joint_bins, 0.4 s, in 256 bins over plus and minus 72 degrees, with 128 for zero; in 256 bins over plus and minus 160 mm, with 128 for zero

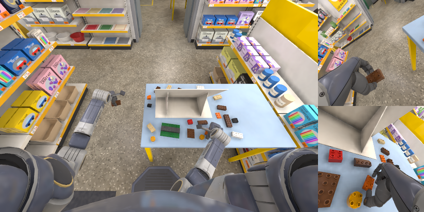R joints 88 -21 -46 94 -5 -44 -17, 391 -333 768, 0 0 -100, 87 -49 0, 25, tips 16 19 106, 17 75 108, 6 43 74, -10 40 66, -21 39 60. L joints 48 34 -59 72 13 -58 28, 585 313 844, -1 0 -100, -96 -28 1, 25, tips 14 -27 124, 23 -67 125, 6 -67 125, -10 -43 56, -22 -41 51. Torso joints 664. Base. Head 0 56. Camera 104 1 1514, 56 0 -83, 0 -100 0

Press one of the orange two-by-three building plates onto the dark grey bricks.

128 128 128 126 127 129 129 44 128 132 128 128 122 128 128 128 128 128 128 128 128 128 128 128 128 128 128 128 128 128 28 128 128 128 128 128 128 128 128 128 128 128 128 128 128 128 128 128 128 128 128 128
